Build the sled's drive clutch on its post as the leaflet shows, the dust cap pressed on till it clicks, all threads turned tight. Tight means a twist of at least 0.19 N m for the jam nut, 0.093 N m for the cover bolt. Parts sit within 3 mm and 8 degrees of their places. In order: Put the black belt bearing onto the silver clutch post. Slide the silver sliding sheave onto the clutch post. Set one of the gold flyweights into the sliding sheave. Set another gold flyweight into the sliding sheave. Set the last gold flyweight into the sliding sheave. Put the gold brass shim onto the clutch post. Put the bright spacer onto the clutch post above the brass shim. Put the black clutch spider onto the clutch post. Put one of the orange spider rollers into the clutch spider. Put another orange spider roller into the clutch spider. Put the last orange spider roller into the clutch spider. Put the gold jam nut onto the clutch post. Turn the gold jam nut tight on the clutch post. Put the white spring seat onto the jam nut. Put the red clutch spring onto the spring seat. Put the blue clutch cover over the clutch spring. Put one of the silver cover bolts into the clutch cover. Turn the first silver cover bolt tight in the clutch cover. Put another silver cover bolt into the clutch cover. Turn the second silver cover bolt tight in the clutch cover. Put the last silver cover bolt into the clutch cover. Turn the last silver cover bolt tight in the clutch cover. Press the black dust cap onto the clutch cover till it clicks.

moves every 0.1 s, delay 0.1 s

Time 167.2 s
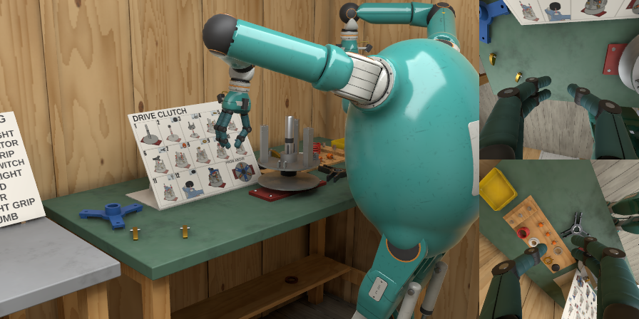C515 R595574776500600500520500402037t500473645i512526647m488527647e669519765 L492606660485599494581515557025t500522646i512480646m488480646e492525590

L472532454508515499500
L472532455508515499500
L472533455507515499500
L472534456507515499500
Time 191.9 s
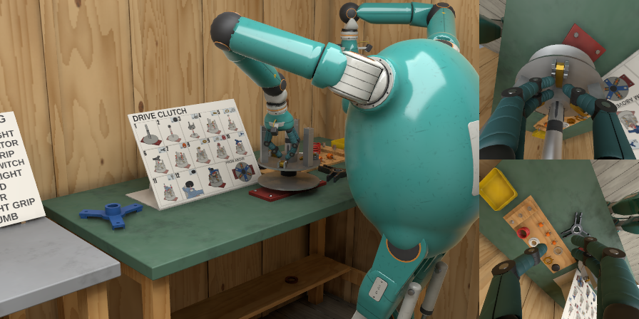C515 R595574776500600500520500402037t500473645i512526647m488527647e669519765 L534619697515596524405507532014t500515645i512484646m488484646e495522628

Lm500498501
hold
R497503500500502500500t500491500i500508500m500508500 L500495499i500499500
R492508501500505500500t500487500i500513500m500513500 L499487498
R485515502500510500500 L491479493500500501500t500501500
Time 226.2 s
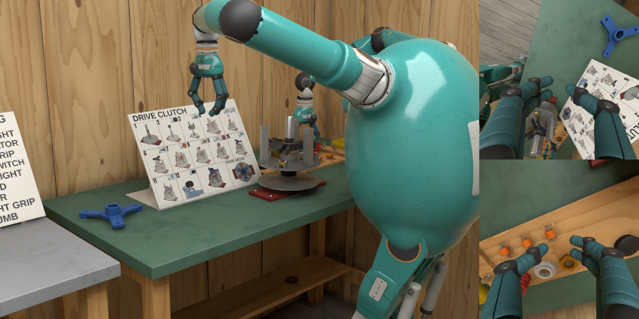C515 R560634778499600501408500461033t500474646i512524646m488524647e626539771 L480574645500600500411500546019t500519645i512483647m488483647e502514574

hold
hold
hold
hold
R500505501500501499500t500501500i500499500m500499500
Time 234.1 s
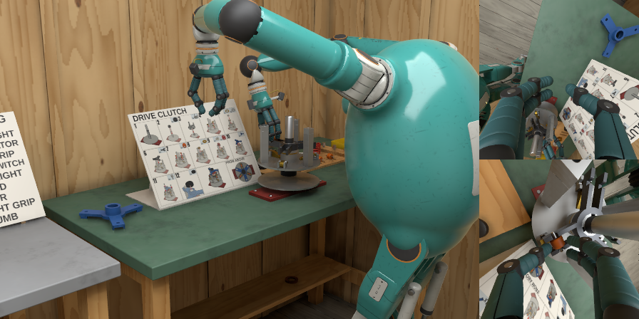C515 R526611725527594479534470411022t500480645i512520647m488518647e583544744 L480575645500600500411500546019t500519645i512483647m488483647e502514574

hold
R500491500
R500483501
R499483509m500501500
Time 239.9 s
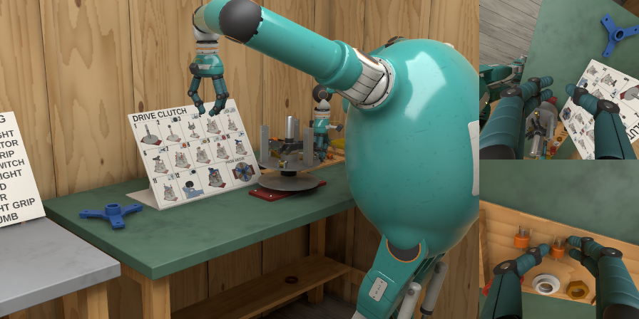C515 R575645786500600500450500413030t500475645i512523646m488523646e638547774 L480575645500600500411500546019t500519645i512483647m488483647e502514574

hold
R500501502500495500500t500502500i500499500m500499500
R499503504500490500500t500506498i500496499m500496499
R499502503499493500500t500505500i500496500m500496500
Rt500504500i500496500m500496500
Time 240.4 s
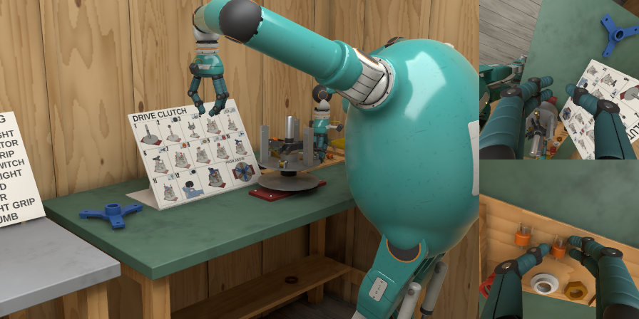C515 R575645787500600500458500409026t500478645i512521646m488521646e638548774 L480575645500600500411500546019t500519645i512483647m488483647e502514574

R500500500500499500500t500503501i500497501m500497501
Rt500504500i500496500m500496500
Rt500504500i500496500m500496500
Rt500503499i500498499m500498499
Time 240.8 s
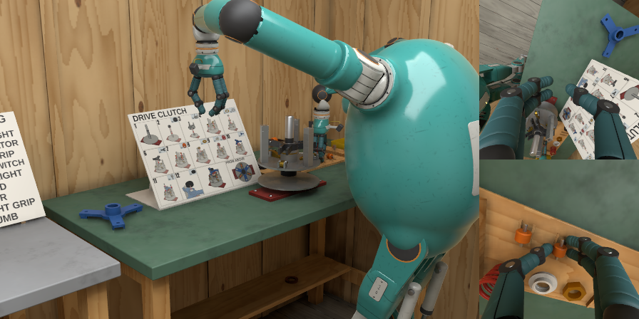C515 R575645787500600500459500409018t500482645i512517646m488518647e638548774 L480575645500600500411500546019t500519645i512483647m488483647e502514574

Rt500508497i500495498m500494498
Rt500513494i500491496m500490496
Rt500514494i500490496m500489496
Ri500490497m500489496
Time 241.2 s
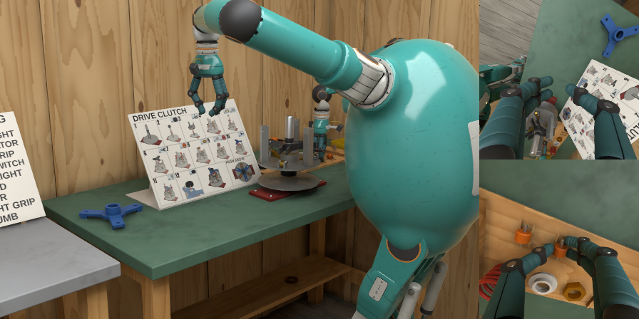C515 R575645787500600500459500409014t500485644i512515646m488517646e638548774 L480575645500600500411500546019t500519645i512483647m488483647e502514574

hold
hold
R500490499m500489496e500491500
R499479497500502500500
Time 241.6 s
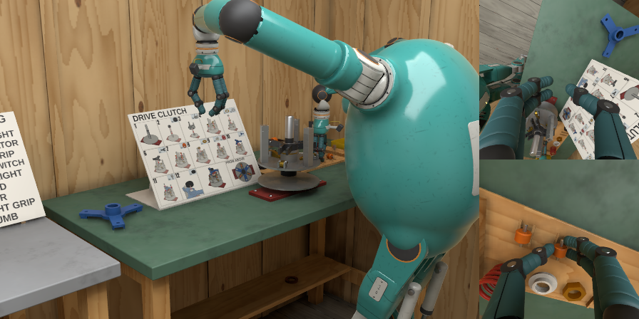C515 R575645787500600499459500409014t500485644i512515646m488517646e638547774 L480575645500600500411500546019t500519645i512483647m488483647e502514574

R495465491500506500500
R492457482499511501500
R488453473498521502500
R485455467498530502500e502474496
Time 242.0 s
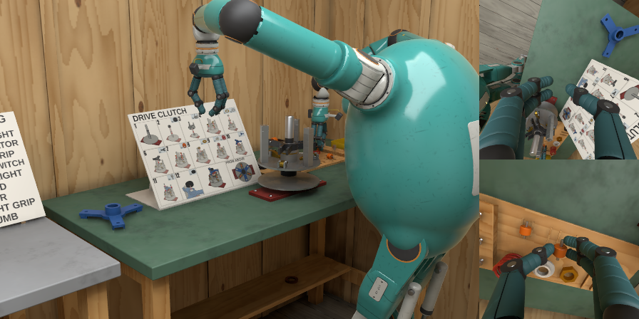C515 R573629781498600499448498415014t500485644i512515646m488517646e641537774 L480574645500600500411500546019t500519645i512483647m488483647e502514574

R483458464498535503500e499474495
R482461462498539504500e497476494
R482463461499540505500
R482465459500540505500
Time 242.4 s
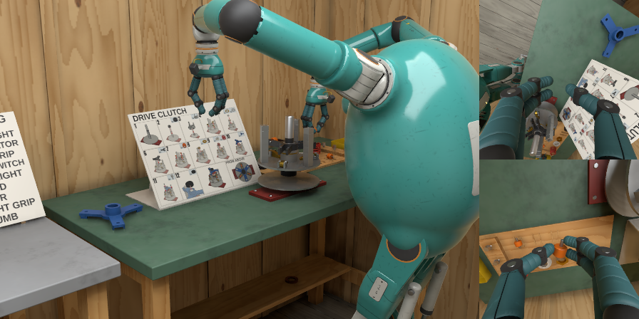C515 R565610765492600499411492455014t500485644i512515646m488517646e640526771 L480574645500600500411500546019t500519645i512483647m488483647e502513574

R481468458500541505500
R480469457501541505500
R479470456502541505500e470473484
R479471455502541505500e463470478
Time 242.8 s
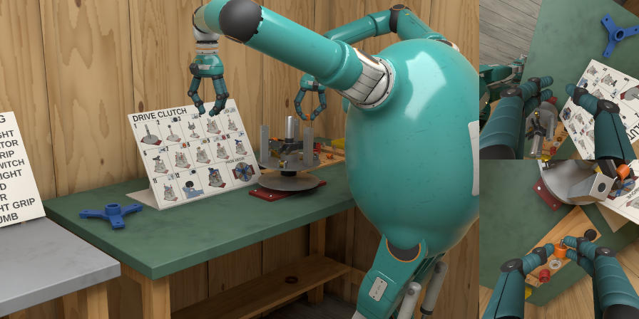C515 R556596746485599507402485513014t500485644i512515646m488517646e630516766 L480575645500600500411500546019t500519645i512483647m488483647e502513574

R479474454503541504500
R477477453504541504500
R476479451505541504500
R476484450505541503500e447479450
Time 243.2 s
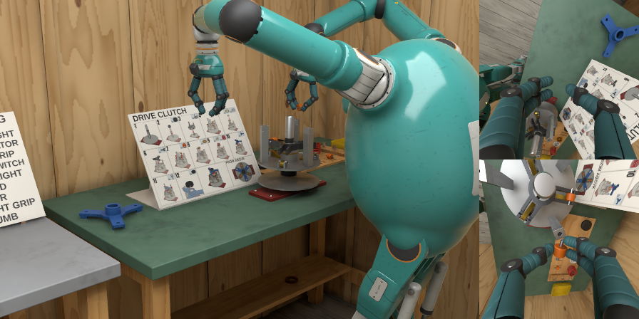C515 R546584726488597521429477566014t500485644i512515646m488517646e609505751 L480575645500600500411500546019t500519645i512483647m488483647e502514574

R475494450505540502500e447487444
R476504451505538501500e449498443
R479520457504533501500
R484537467503527501500
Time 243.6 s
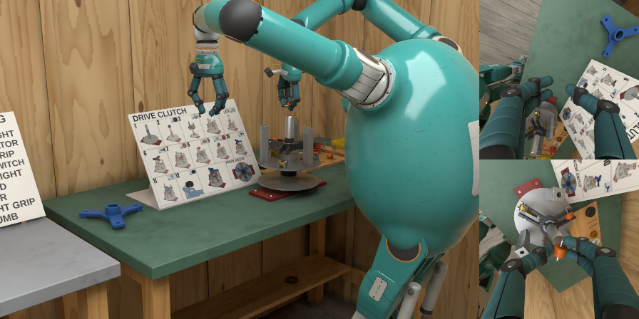C515 R536584704502595531477470593014t500485644i512515646m488517646e587504727 L480575645500600500411500546019t500519645i512483647m488483647e502514574

R490545480503518501500
R495548490502510500500
R498539496500504500500e486522493
R499525499e494511497
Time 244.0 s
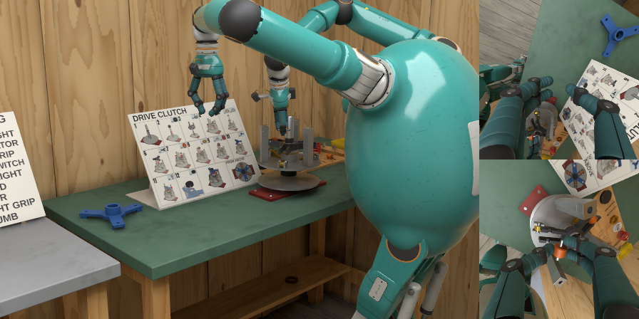C515 R533603696511594533500466594014t500485644i512515646m488516646e577515719 L480575645500600500411500546019t500519645i512483647m488483647e502514574

R500512500500500501500
hold
hold
hold
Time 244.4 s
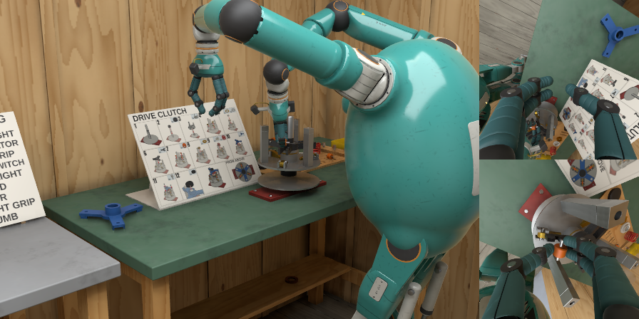C515 R532608696510594533501467594014t500485644i512515646m488517646e576516719 L480575645500600500411500546019t500519645i512483647m488483647e502514574

hold
R501501500500500502500
R502502499500500503500
R501504499
R500505500
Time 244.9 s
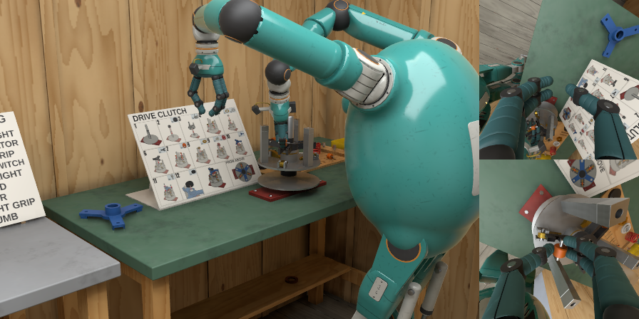C515 R533608696508594533502467594014t500485644i512515646m488517646e576516719 L480575645500600500411500546019t500519645i512483647m488483647e502514574

R500506500
R500505500
hold
hold
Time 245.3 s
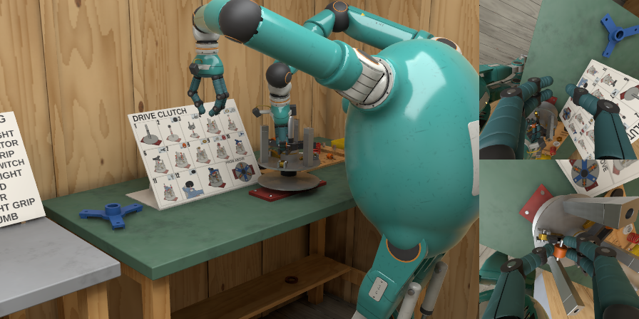C515 R533611696508594533502467594014t500485644i512515646m488517646e576517719 L480575645500600500411500546019t500519645i512483647m488483647e502514574

Rt500509497i500493498m500491497
Rt500503499i500498499m500497499
Rt500499500i500501500m500501500
Rt500498500i500502500m500502500
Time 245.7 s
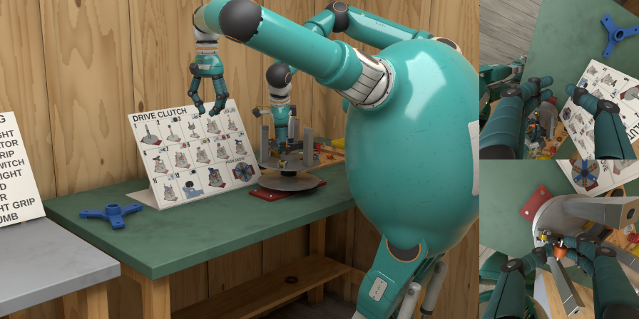C515 R533611696508594533502467594016t500484645i512515646m488517646e576517719 L480575645500600500411500546019t500519645i512483647m488483647e502514574

Rt500498500i500503500m500503500
hold
Rt500499500m500501500
hold
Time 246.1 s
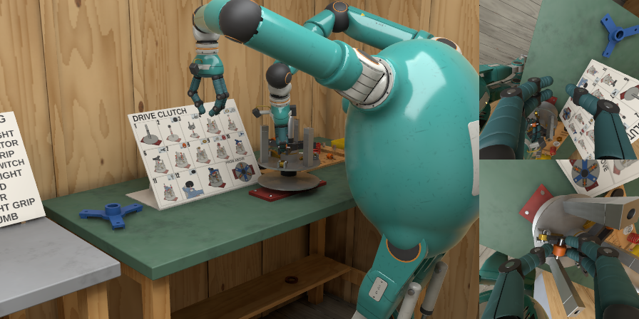C515 R533611696508594533502467594020t500482645i512518646m488520646e576517719 L480575645500600500411500546019t500519645i512483647m488483647e502514574

Rt500499500
Rt500499499
hold
hold
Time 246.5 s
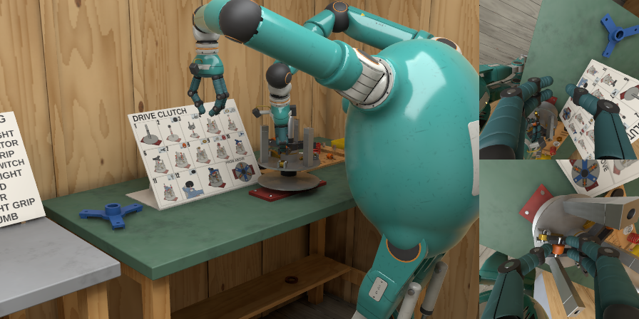C515 R533611696508594533502467594021t500481644i512518646m488520646e576517719 L480575645500600500411500546019t500519645i512483647m488483647e502514574

hold
hold
R500491500t500500501
R500480500
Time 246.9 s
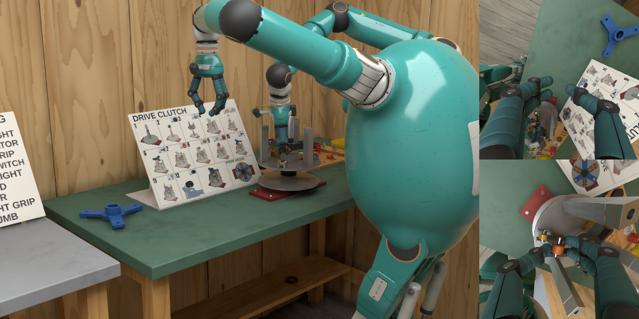C515 R533609696508594533502467594021t500481644i512518646m488520646e576516719 L480575645500600500411500546019t500519645i512483647m488483647e502514574

R500465500i500501500
R501454501t500499500
R504449507500498500500t500498500i500502500e519472507
R508453516499495500500t500494500i500505500m500504500e524472513
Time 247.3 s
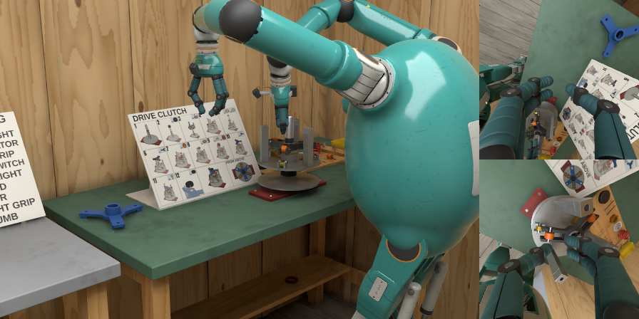C515 R533591697507594533501467594022t500480645i512519646m488520646e582506722 L480575645500600500411500546019t500519645i512483647m488483647e502514574

R516465529498491499500t500495501i500505501
R522479542497486499500t500496501m500504501
R526494550497480500500m500503500
R527503552496476500500i500501500
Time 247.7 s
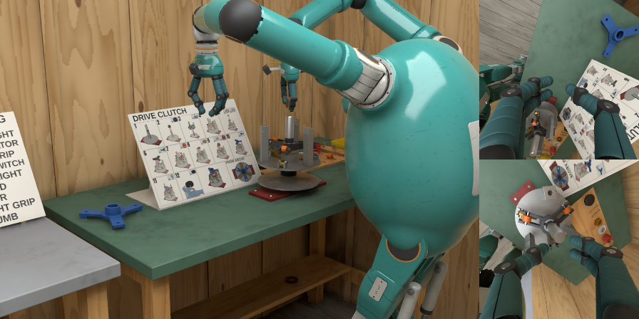C515 R542581714500595530480470593032t500475646i512524647m488524647e599500738 L480575645500600500411500546019t500519645i512483647m488483647e502513574

R528510552495474498500m500501500e550509548
R528514551495474498500e552514543
R527518551496473498500e553519539
R526519551496473498500e551522532
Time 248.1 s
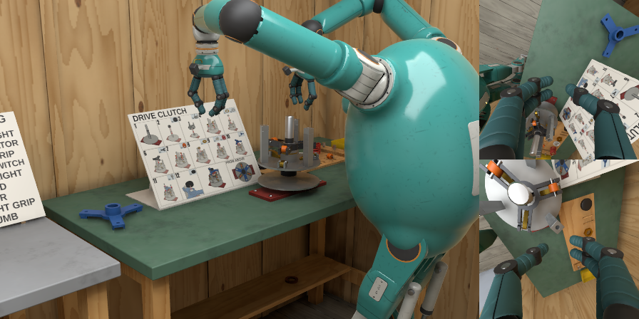C515 R554586737490597522444477580033t500475646i512524647m488525647e622506758 L480574645500600500411500546019t500519645i512483647m488483647e502514574

R525522550496473497500e548524526
R525523549496473497500e544524520
R525525548496473496500e539522515
R524528547497473496500e532521511
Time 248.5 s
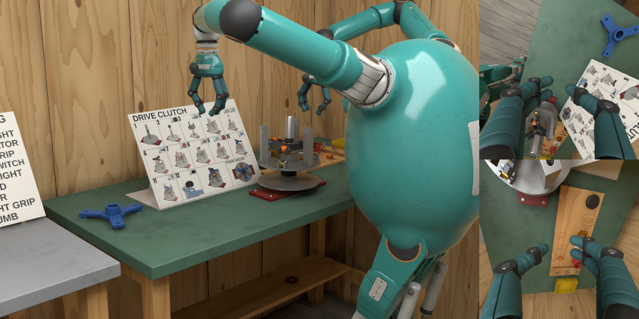C515 R565597758488599511416484552033t500475646i512524647m488525647e641517768 L480575645500600500411500546019t500519645i512483647m488483647e502514574

R523528547497473497500
R523529546498473496500
R522532545498473496500
R521534543498473496500
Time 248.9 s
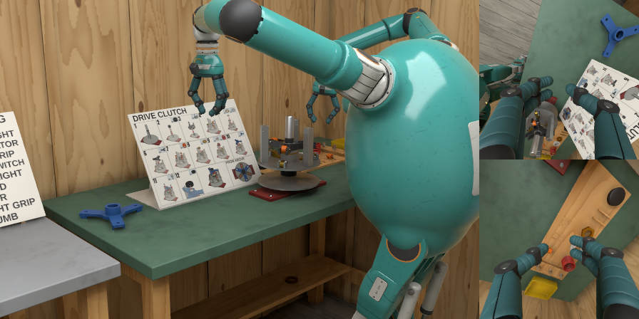C515 R575610779491600503402491515033t500475646i512524647m488525647e650526771 L480575645500600500411500546019t500519645i512483647m488483647e502514574

R520537541499473495500
R519539538500474495500e493519505
R515539529501476496500
R510536520501480497500
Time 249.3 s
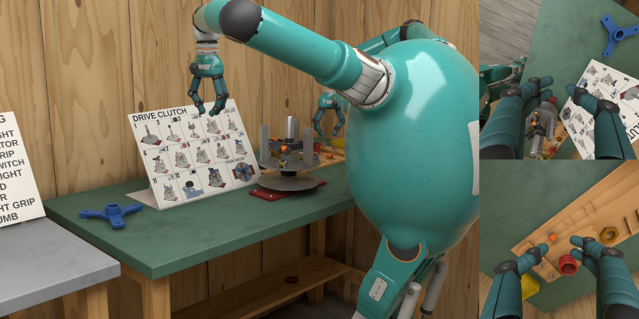C515 R584627795498600500403498477033t500475646i512524647m488525647e648535773 L480575645500600500411500546019t500519645i512483647m488483647e502514574

R505527512500485498500
R502518505500491499500
R500509501501496500500
hold
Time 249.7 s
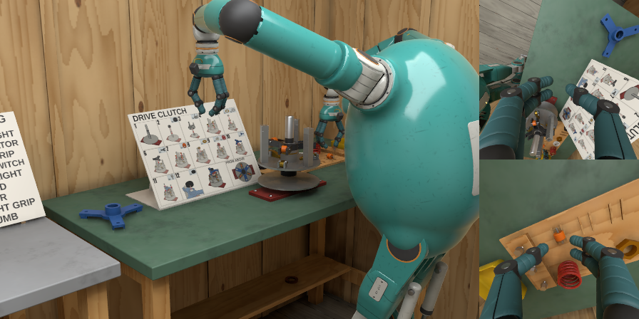C515 R585636798500600500407500462033t500475646i512524647m488525647e646541774 L480575645500600500411500546019t500519645i512483647m488483647e502514574

hold
hold
R499505500t500501500i500499500m500499500
R498510500
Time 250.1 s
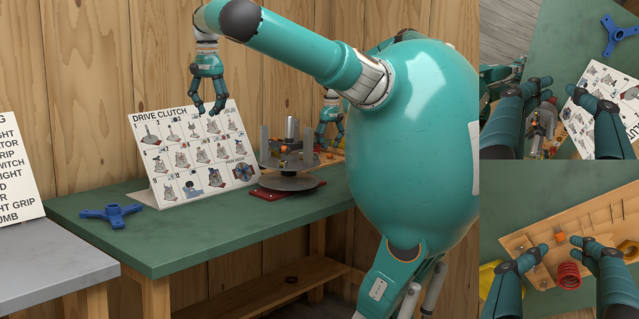C515 R585637798500600500407500462032t500475646i512524647m488525647e646541774 L480575645500600500411500546019t500519645i512483647m488483647e502514574

R499515500t500505499i500496499m500497499
R499518500t500502500i500498500m500498500
R499516500t500505499i500496499m500496499
R500511500t500499500i500500501m500499500
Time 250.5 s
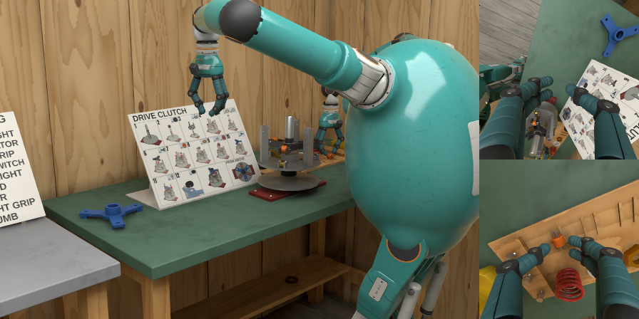C515 R585643798500600500407500462026t500478645i512521646m488522646e643545775 L480575645500600500411500546019t500519645i512483647m488483647e502514574

R500505500i500501500
hold
R500500500
Rt500504500i500495500m500496500
Ri500495500
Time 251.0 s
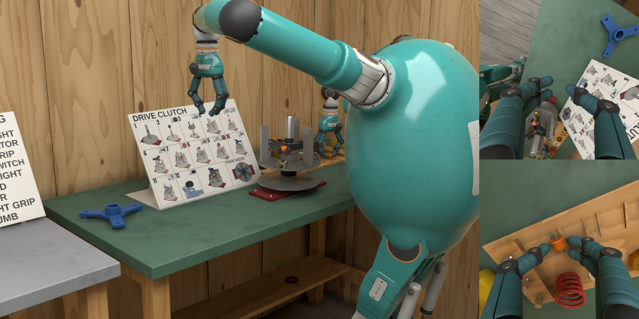C515 R585645798500600500407500462028t500477645i512522646m488521646e643546775 L480575645500600500411500546019t500519645i512483647m488483647e502514574

Rt500504500
Rt500504500i500495500m500496500
Rt500504500m500496500
Rt500501500i500499500m500501500
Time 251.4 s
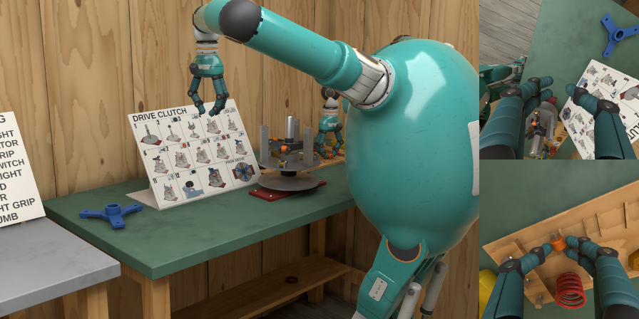C515 R585645798500600500407500462018t500482645i512516647m488517646e643546775 L480575645500600500411500546019t500519645i512483647m488483647e502514574

Rt500505498i500496498m500498499
Rt500510496i500492497m500494498
Rt500514494i500489496m500491497
hold
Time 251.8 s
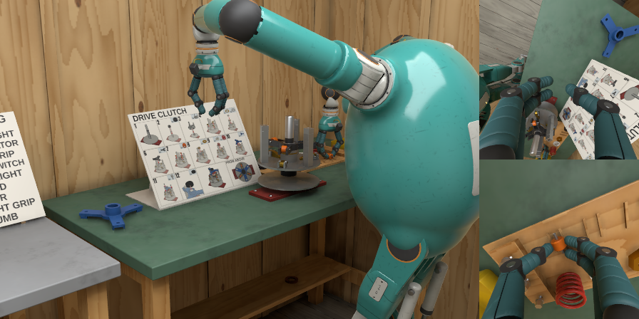C515 R585645798500600500407500462015t500484645i512516646m488515646e643546775 L480575645500600500411500546019t500519645i512483647m488483647e502514574

Rt500513495i500488496m500491497
hold
hold
R499492498t500513495e499492499
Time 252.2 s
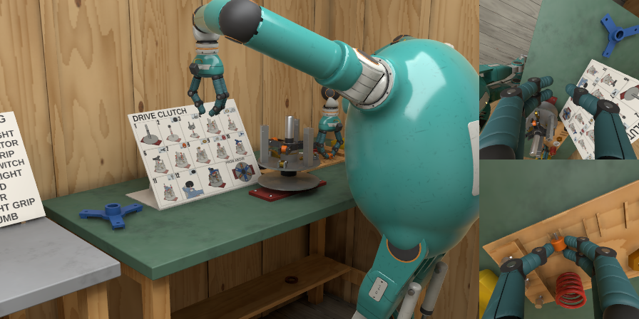C515 R585645798500600500407500462013t500484645i512515646m488514645e643546775 L480575645500600500411500546019t500519645i512483647m488483647e502514574

R498483494
R494474483499502500500
R490470469498503501500
R486466461498506503500
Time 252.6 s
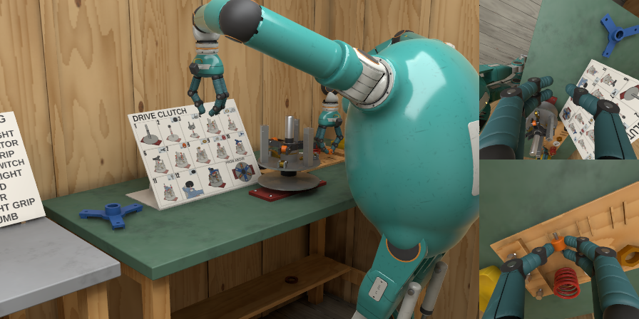C515 R583636793499600499407499464013t500484645i512515646m488514645e645539774 L480575645500600500411500546019t500519645i512483647m488483647e502514574

R485466456497509504500
R485467454496510505500e506480496
R484467454496510506500e505481496
R484468453496510506500e503484496
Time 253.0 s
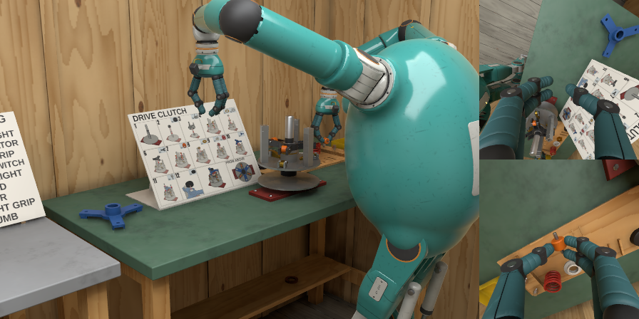C515 R576621773491600496403491477013t500484645i512515646m488514645e648530772 L480575645500600500411500546019t500519645i512483647m488483647e502513574

R483470452496510506500e500485496
R483471452496510507500e497485496
R483473450496510507500
R483475449497511506500
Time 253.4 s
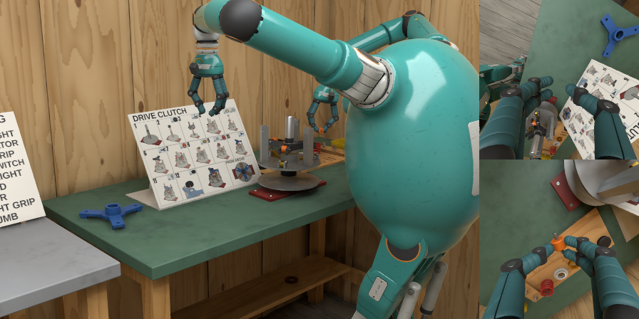C515 R568608752481598493402480492013t500484645i512515646m488514645e647524771 L480575645500600500411500546019t500519645i512483647m488483647e502514574

R482475449498511507500
R482482448498509506500
R483490449498508505500e467488492
R486504458498506504500e466494493
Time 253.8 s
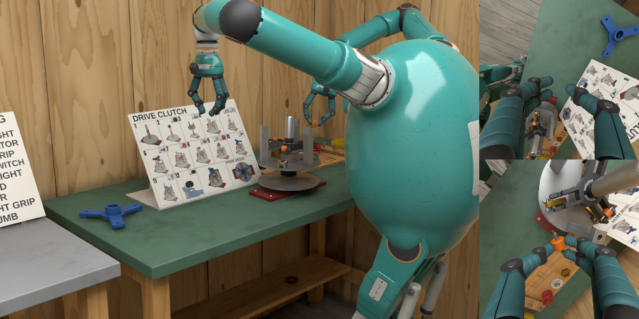C515 R560599729471595493405471507013t500484645i512515646m488514645e636518768 L480575645500600500411500546019t500519645i512483647m488483647e502514574

R490516470499504503500
R495521484
R498517494
R500511499
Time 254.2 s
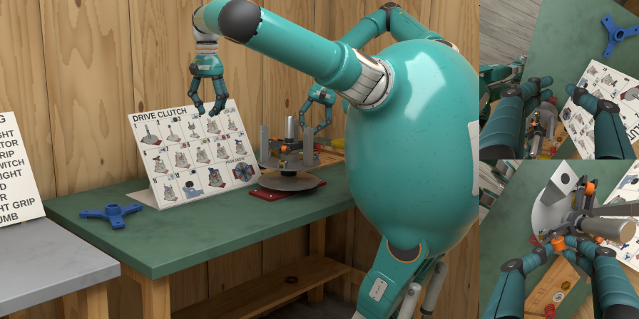C515 R556605717467594494406468512013t500484645i512515646m488514645e626521767 L480575645500600500411500546019t500519645i512483647m488483647e502514574

hold
hold
hold
R500501501
R500503502500499501500
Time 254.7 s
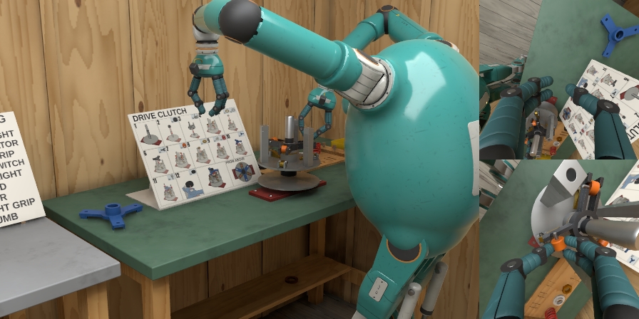C515 R556607717467594494406468512013t500484645i512515646m488514645e626521767 L480575645500600500411500546019t500519645i512483647m488483647e502514574

R500504503
R500505501
R500505500
R500505500
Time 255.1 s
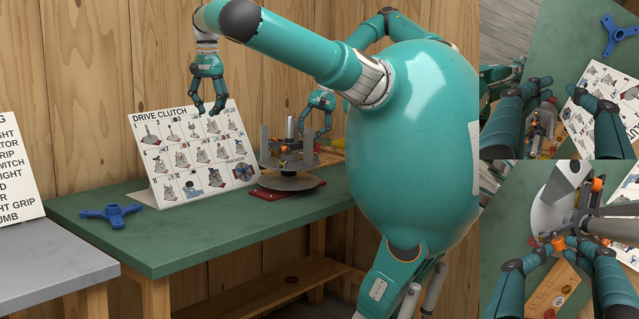C515 R556609718466594494406467512013t500484645i512515646m488514645e626523768 L480575645500600500411500546019t500519645i512483647m488483647e502514574

R500500500
hold
hold
hold
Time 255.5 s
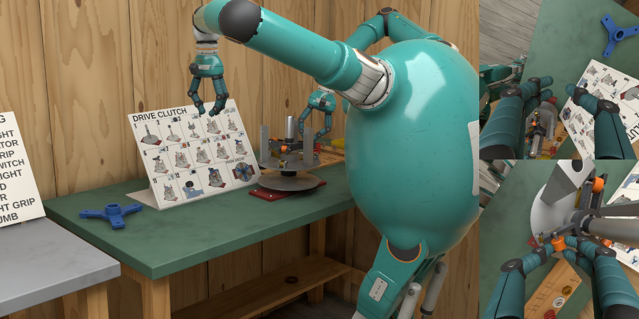C515 R556609718466594494406467512013t500484645i512515646m488514645e626523768 L480575645500600500411500546019t500519645i512483647m488483647e502514574

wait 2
R500496500
R500493500
R500495500
hold
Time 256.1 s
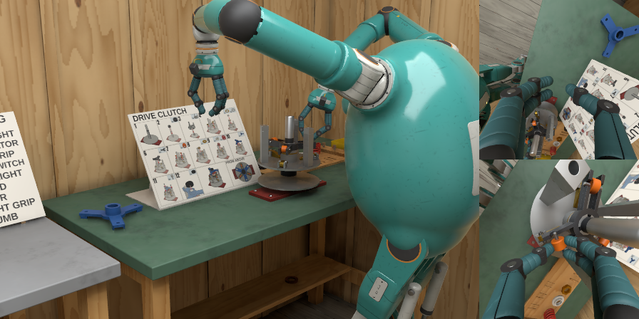C515 R556607718466594494406467511013t500484645i512515646m488514645e626522767 L480575645500600500411500546019t500519645i512483647m488483647e502514574

hold
hold
R500501500
R500503500500499500500
R500504500i500487495
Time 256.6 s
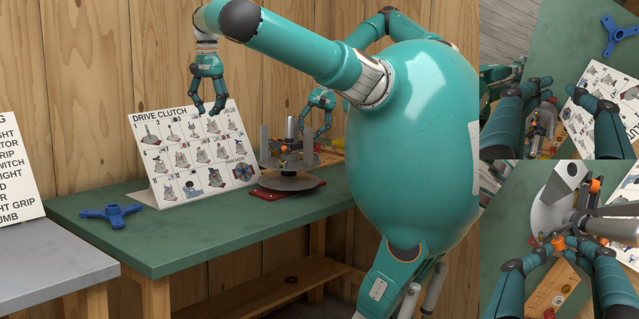C515 R556608718466594493406467511013t500484645i512515646m488514645e626522768 L480575645500600500411500546019t500519645i512483647m488483647e502514574

R500505500
R500506500
R500506500
R500505500
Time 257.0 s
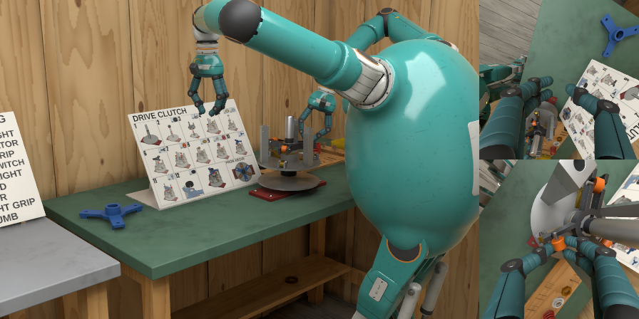C515 R556610718466594493406467511013t500484645i512515646m488514645e626524768 L480575645500600500411500546019t500519645i512483647m488483647e502514574

hold
hold
R500500500
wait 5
Rt500506498i500493498m500496499
Rt500501500i500499500m500499500
Rt500499500i500502500m500502500
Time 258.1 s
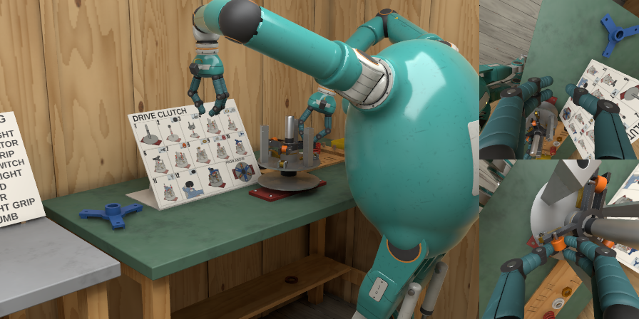C515 R556610718466594493406467511014t500484645i512516647m488514646e625524768 L480575645500600500411500546019t500519645i512483647m488483647e502514574

Rt500497500i500503500m500503500
Rm500503500
Ri500502500
Rt500498500
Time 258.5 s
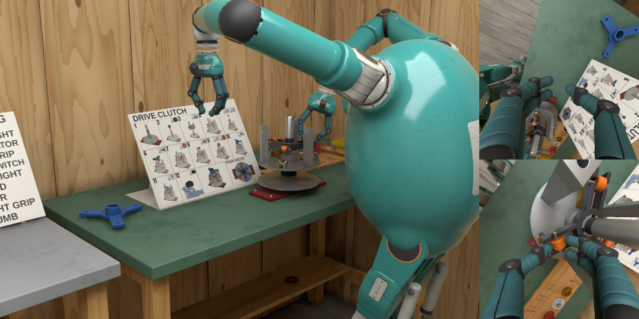C515 R556610718466594493406467511020t500481645i512518647m488517646e625524768 L480575645500600500411500546019t500519645i512483647m488483647e502514574

hold
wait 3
R500500498
R501500497
Rt500499499
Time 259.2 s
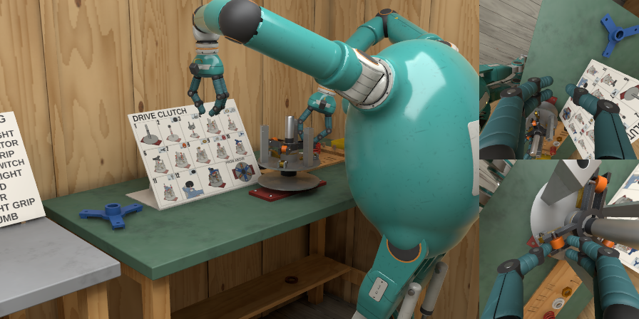C515 R556610717466594493406467511021t500480645i512519647m488517646e625524768 L480575645500600500411500546019t500519645i512483647m488483647e502514574

hold
Rt500500499
hold
R500495500t500501501
R500487500
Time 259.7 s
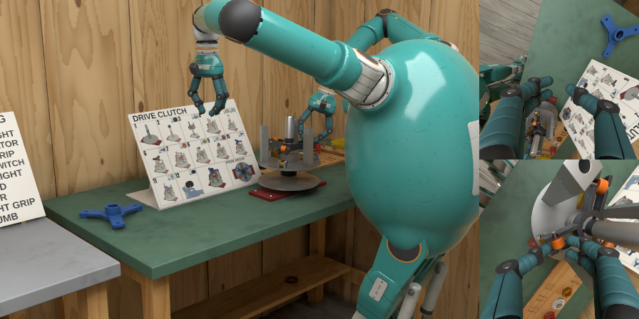C515 R556610717466594493406467511022t500479644i512519647m488517646e625524768 L480575645500600500411500546019t500519645i512483647m488483647e502514574

R503484504
R508487510500499500500t500499500m500502500
R515495521501494499500t500491501i500509500m500510501
R521504533501488497500t500483501i500517500m500518501
